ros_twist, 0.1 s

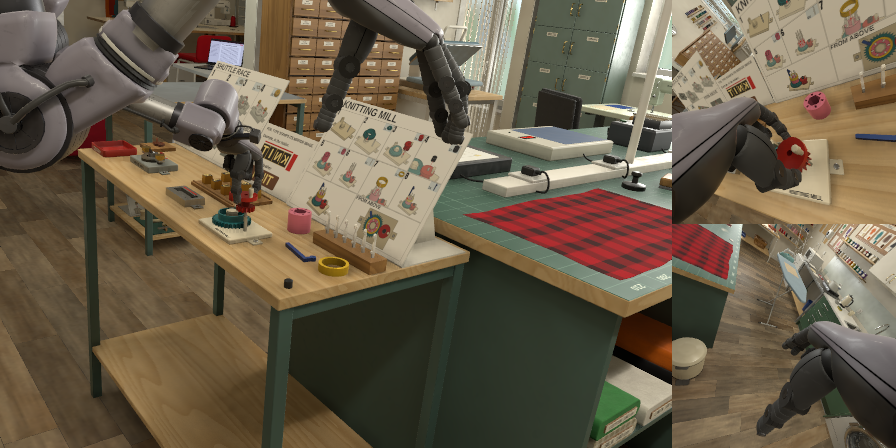R 429 -279 389, 1 0 -100, 100 -1 1, 96, tips 15 -12 123, 26 105 124, 5 106 125, -16 106 122, -40 102 103. L 299 411 96, 0 1 -100, -47 -88 -1, 28, tips 15 -15 124, 23 -71 125, 5 -45 62, -12 -43 56, -28 -40 50. Base. Camera 302 -865 496, 14 93 -33, 99 -12 9

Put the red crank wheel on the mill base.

right_twist: {linear: {x: 0.000, y: 0.000, z: 0.000}, angular: {x: 0.00, y: 0.00, z: 0.00}}
right_gripper: {position: 0.096}
right_thumb: {thumb_x: 0.000, thumb_y: 0.000, thumb_z: 0.000}
right_index: {index_x: 0.000, index_y: 0.000, index_z: 0.000}
right_middle: {middle_x: 0.000, middle_y: 0.000, middle_z: 0.000}
right_ring: {ring_x: 0.000, ring_y: 0.000, ring_z: 0.000}
right_little: {little_x: 0.000, little_y: 0.000, little_z: 0.000}
left_twist: {linear: {x: 0.004, y: 0.008, z: -0.030}, angular: {x: -0.08, y: 0.04, z: -0.18}}
left_gripper: {position: 0.013}
left_thumb: {thumb_x: 0.000, thumb_y: 0.000, thumb_z: 0.000}
left_index: {index_x: 0.000, index_y: 0.000, index_z: 0.000}
left_middle: {middle_x: 0.000, middle_y: 0.000, middle_z: 0.000}
left_ring: {ring_x: 0.000, ring_y: 0.000, ring_z: 0.000}
left_little: {little_x: 0.000, little_y: 0.000, little_z: 0.000}
cmd_vel: {linear: {x: 0.000, y: 0.000}, angular: {z: 0.00}}
